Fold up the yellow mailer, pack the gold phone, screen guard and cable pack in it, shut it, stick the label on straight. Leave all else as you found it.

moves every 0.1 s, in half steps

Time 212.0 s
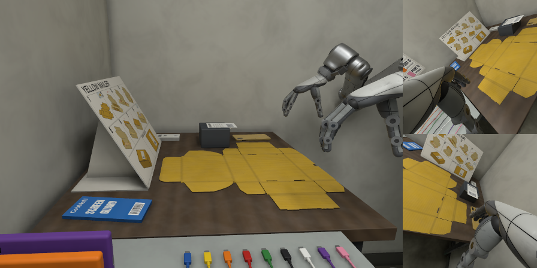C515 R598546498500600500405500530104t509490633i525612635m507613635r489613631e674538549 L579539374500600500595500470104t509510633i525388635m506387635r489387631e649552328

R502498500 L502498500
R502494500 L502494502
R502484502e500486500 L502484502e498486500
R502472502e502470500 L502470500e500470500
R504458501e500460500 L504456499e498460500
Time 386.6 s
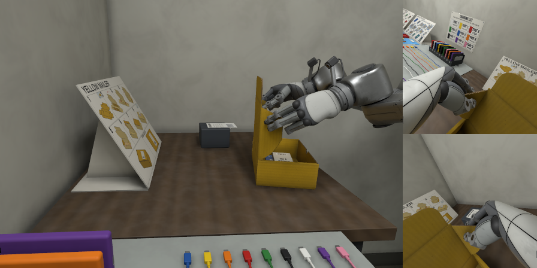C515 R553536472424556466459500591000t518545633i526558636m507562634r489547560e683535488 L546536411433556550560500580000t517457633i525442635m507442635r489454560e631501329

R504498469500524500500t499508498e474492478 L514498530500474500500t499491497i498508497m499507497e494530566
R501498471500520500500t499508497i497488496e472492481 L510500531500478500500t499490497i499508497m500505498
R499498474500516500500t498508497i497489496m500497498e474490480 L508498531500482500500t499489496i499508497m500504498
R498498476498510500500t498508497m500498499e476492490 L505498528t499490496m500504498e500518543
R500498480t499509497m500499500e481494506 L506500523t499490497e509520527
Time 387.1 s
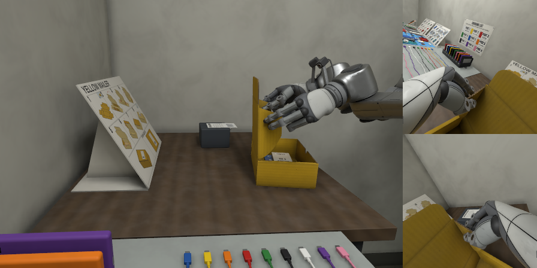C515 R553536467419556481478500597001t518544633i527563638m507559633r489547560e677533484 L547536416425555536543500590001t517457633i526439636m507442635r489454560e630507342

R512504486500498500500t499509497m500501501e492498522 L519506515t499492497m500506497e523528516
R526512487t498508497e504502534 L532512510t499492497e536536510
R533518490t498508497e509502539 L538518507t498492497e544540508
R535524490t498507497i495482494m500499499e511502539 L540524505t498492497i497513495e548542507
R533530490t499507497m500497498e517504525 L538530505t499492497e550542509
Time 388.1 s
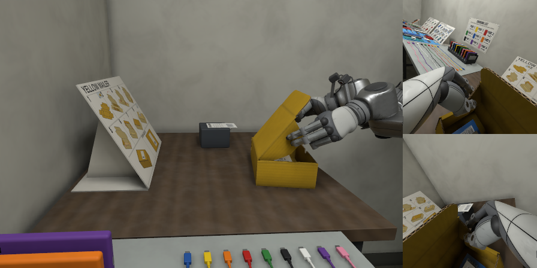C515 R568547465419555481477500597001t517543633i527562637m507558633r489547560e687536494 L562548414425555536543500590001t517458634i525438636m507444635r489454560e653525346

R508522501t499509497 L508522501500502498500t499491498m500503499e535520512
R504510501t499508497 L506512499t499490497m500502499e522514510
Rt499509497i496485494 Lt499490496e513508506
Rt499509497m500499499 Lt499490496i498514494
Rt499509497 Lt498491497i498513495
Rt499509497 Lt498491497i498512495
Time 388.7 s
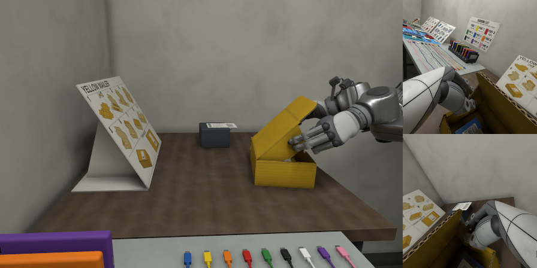C515 R569549466419556481477500597000t517542634i526560637m507558633r489547560e688536495 L563550414425555536544500590000t517458634i526440636m507444635r489454560e659529347

Rt499507498i498489496 Lt498491497
Rt500502499i499496499 Lt498490497m500501500
R504500497t500499500i499500500m500501500 Lt498491497
R508498499i499501500 Lt498491497
R514492501t500499500m500501500 Lt498491497
R528480507502498500500t500499500i500500499m500501500 Lt498491497i497514495
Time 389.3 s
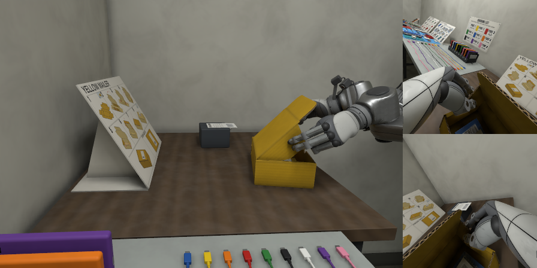C515 R571548466420556480476500597004t517541634i526564637m507559633r489547560e690536496 L563549414425555536544500590000t517458634i526440635m507443635r489454560e659529347

R539468513504496497500t499497500i500501499m500503500e524502522 Lt498491497
R543454525509488494500t499493500i499506498m500508501r500499503e516496554 Lt498491497m500502499
R539444537516480489500t498489500i499511498m500512502r500497506e509490572 Lt498490497i498511495
R526446544520476486500t498487500i499512499m500514502r500497507e499484573 Lt498489496m500501499
R511454539520476486500t498487500i500511500m500514501r500498507e486480568 Lt498489496
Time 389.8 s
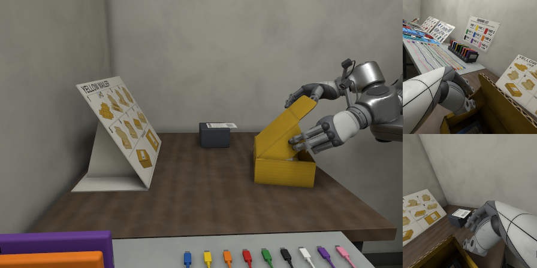C515 R580536474428565476461491592031t515527634i525575635m507574635r489544567e694535509 L563550414425556537544500590000t517459634i526443635m507444635r489454560e659528347

R500456531522474486500 Lt498490497
R494454521522474486500r500500503 Lt498490497m500501500
R490454514522474486500t500499500m500500501r500500502 Lt498490497
R484454503522474486500 Lt498490497i497510496
R477454494522474486500m500499500e431466535 Lt498490497
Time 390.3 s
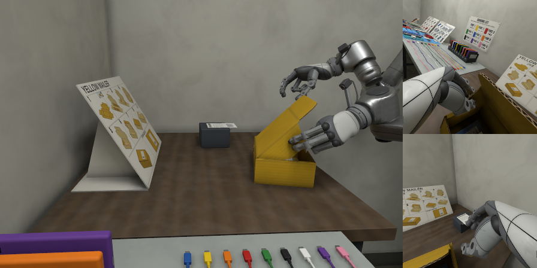C515 R578525478444579475438480576042t514522634i526579635m507580636r489543571e684528523 L563550414425556537544500590000t517459634i526443635m507443635r489454560e659528347

R473454487519474484500e424462528 Lt498490497
R472456481519474484500e424460520 Lt498490496
R472460479522474486500e427458513 Lt498490496
R475466472522474486500e430460507 Lt498490497
R477474466520474486500e433462500 Lt498490497
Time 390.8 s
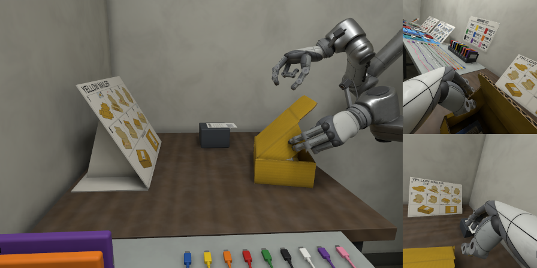C515 R571515472461590480419477554042t514522634i526579635m507580635r489543571e664518528 L563550414425556537544500590000t517459634i526443635m507443635r489454560e659528347

R478484459520474486500e438464495 Lt498490497
R481490455520476486500e441466489 Lt498490497
R485496450520474486500 Lt498490497
R486502448522474486500 Lt498490497
R486504446520474486500e442458484 Lt498490497
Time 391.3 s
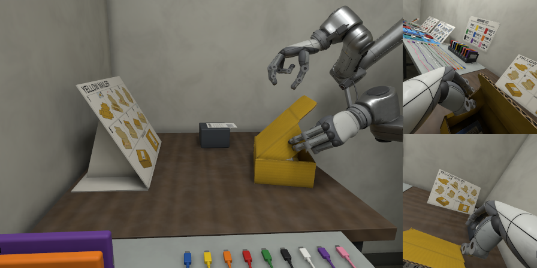C515 R566515459477597492406480529042t514522634i526579635m507580635r489543571e649509524 L563550414425556537544500590000t517459634i526443635m507443635r489454560e659529347

R486504448520474486500e442454484 Lt498490497
R487504454518478487500e453464478 Lt498490497
R491502461514482489500 Lt498490496
R496500476507488495500 Lt498490496
Lt498490496
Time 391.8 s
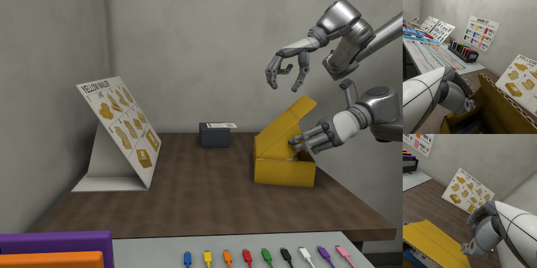C515 R564516450486599502402486511042t514522634i526579635m507580635r489543571e638500519 L563550414425556537544500590000t517459634i525443635m507444635r489454560e659529347

Lt498489497
R502498502 Lt498489497
R504500501500502500500 Lt498492498i498507497
R517510503500508500500 Lt499497499i499503499m500501500
R528518507500512500500 Lt500501500i500499500m500499500
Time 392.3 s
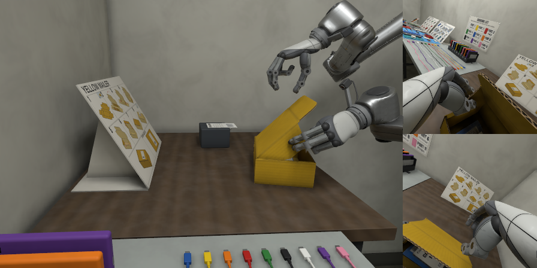C515 R566518450486599502402486514042t514522634i526579635m507580635r489543571e638501518 L563550414425556537544500590000t517460634i525442635m507444635r489454560e659529347

R521514506500510500500
L502500502t500501500i500499500m500498500
L507502507500508500500i500499500
L516506509500514500500t500503500i500498500m500497500e518504489
R504498499 L527512501500520502500t499504500i500495500m500493500r500501503e536508477
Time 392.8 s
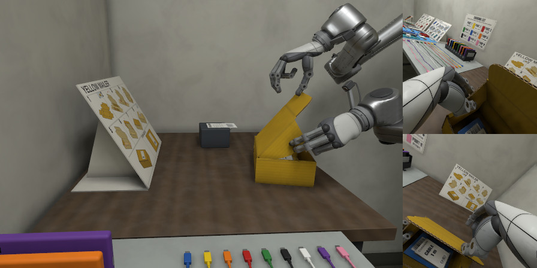C515 R567519451486599502402486517042t514522634i526579635m507580635r489543571e640503518 L565551416428556542550500586006t516462634i526438636m507440635r489454560e661529346

L537516491503524504500i500495500m500493500r500502506e543504457
L542518484503526504500i500495500m500495500r500503507e549500446
L544518484503526506500i500498500r500502507e554500449
L537514493505526505500r500501505e552502462
L525508504507522507500i500501500e541502478
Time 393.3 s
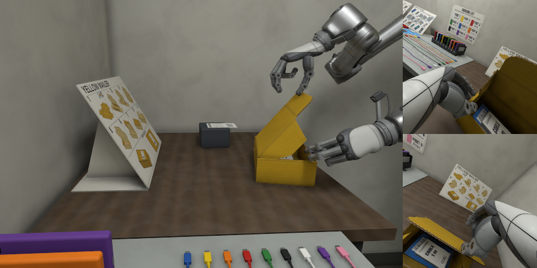C515 R568519451486599503402486517041t514522634i526579635m507580635r489543571e640504518 L575556414438552559569500572014t516465634i526434635m507434635r489457570e675530334

L510502510505514505500e520502496
L499500516r500500501
L488502514
L483506509e496508523
L487508505e504510524
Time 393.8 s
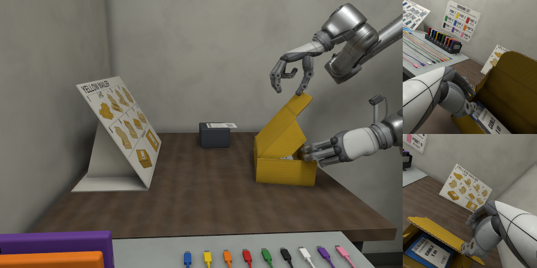C515 R567519451486599502402486517041t514522634i526579635m507580635r489543571e640503518 L573557417440550563572500569014t516465634i526434635m507434635r489457571e677531337

Rt500499501 L492510503e506508521
Le503506514
hold
L500506500m499498502
hold
Rt500499500 Lm499497503
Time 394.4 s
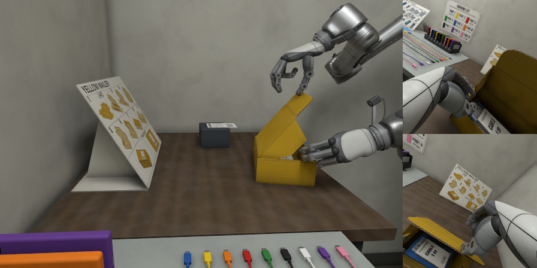C515 R568519451486599502402486517041t514522635i526579635m507580635r489543571e640504518 L573557417439549562572501569013t516465634i526434635m507436634r489457571e678532339

Lm499496503
hold
R500500500 Lm499495502
Rt500498499
Lm499494503
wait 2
R510504498 Lm500494503
R520510496 Lm500493503
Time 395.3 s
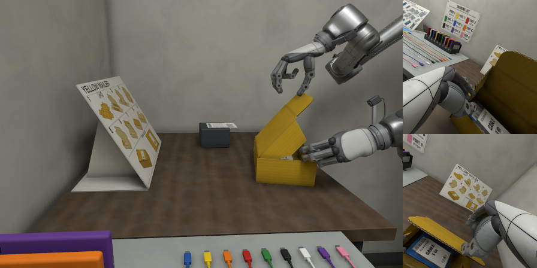C515 R569520451486599502402486517042t514522633i526579635m507580635r489543571e640504518 L573557417439549562572501569013t516465634i526434635m507436635r489457571e678532339

R530520495t500499501 L500506500
R533526494
R531530494501500508500
R528534495503500516500t499495501e528518511 Lm499492503
R520536496504500520500t499494501 Li501497501
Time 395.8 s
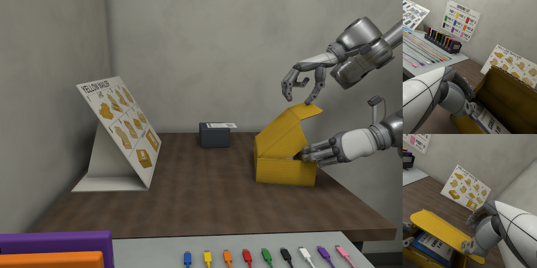C515 R576526450479598504404478517037t515526634i526579635m507580635r489543571e646509519 L573557417440549562572500569012t516465634i525437635m507435635r489457571e679532339

R514538497504500522500t499492501
R508540499504500522500t499492501 Li502496501
R502538500504500522500t499492501 Li502495501
R496534501504500520500t498491501
R492532501503500516500 Li502495501
